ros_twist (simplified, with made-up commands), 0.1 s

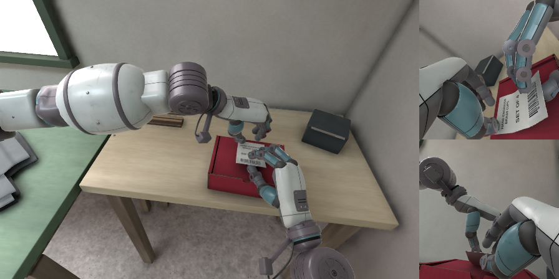R 615 -158 107, 63 69 -37, 51 0 86, 13, tips 21 41 153, 30 74 154, 5 75 154. L 711 -122 102, 32 -11 -94, -52 81 -27, 24, tips 22 -36 154, 30 -80 154, 6 -81 154. Base. Camera 251 -167 522, 67 24 -70, 37 -93 3

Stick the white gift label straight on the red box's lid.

right_twist: {linear: {x: -0.014, y: -0.005, z: 0.002}, angular: {x: 0.00, y: 0.00, z: 0.00}}
right_gripper: {position: 0.013}
right_thumb: {thumb_x: 0.000, thumb_y: 0.000, thumb_z: 0.000}
right_index: {index_x: 0.000, index_y: 0.000, index_z: 0.000}
right_middle: {middle_x: 0.000, middle_y: 0.000, middle_z: 0.000}
left_twist: {linear: {x: 0.000, y: 0.000, z: 0.000}, angular: {x: 0.00, y: 0.00, z: 0.00}}
left_gripper: {position: 0.030}
left_thumb: {thumb_x: 0.000, thumb_y: 0.000, thumb_z: 0.000}
left_index: {index_x: 0.000, index_y: 0.000, index_z: 0.000}
left_middle: {middle_x: 0.000, middle_y: 0.000, middle_z: 0.000}
cmd_vel: {linear: {x: 0.000, y: 0.000}, angular: {z: 0.00}}
